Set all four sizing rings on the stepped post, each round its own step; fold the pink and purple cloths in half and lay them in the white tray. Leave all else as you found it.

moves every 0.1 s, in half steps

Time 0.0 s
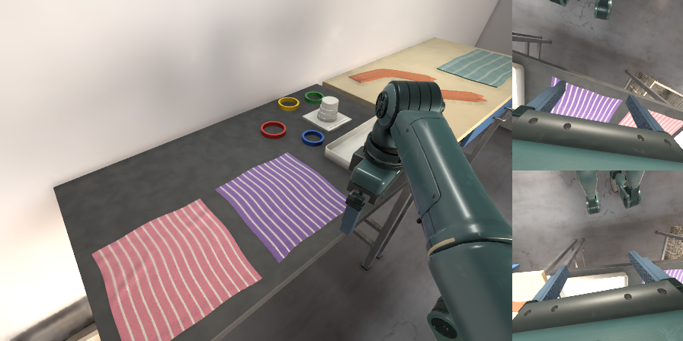C543 R633581360500600501430501428110e702540387 L548598329499600500430500428110e547556254

hold
B503501501
B511504504
B521509509
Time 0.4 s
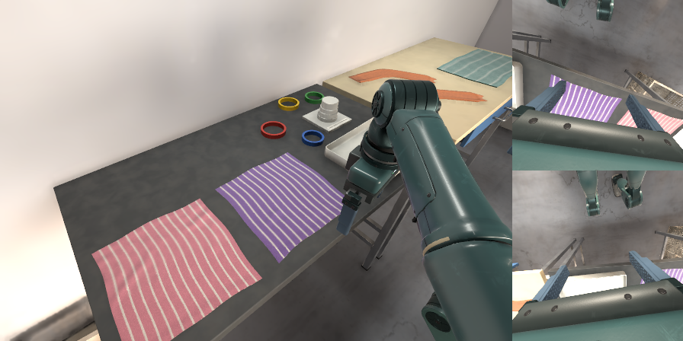C543 R630581360500600501431500428110e700540388 L545598330499600501431500428110e545556254

B531513514
B540517517
B548520520
B554523523
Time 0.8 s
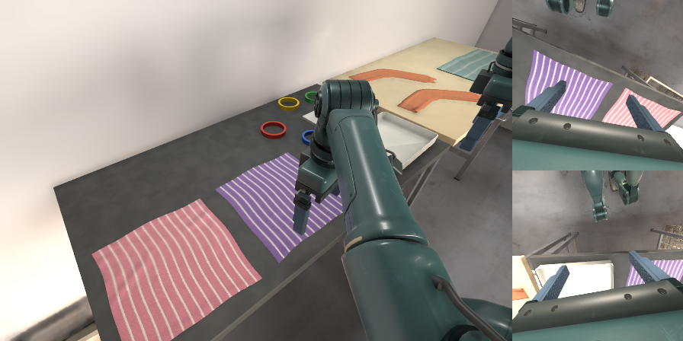C543 R610581365500600501434500425110e678540396 L527598330499600500434500425110e530556255

B558525525
B560526525
B560526526
B558525525
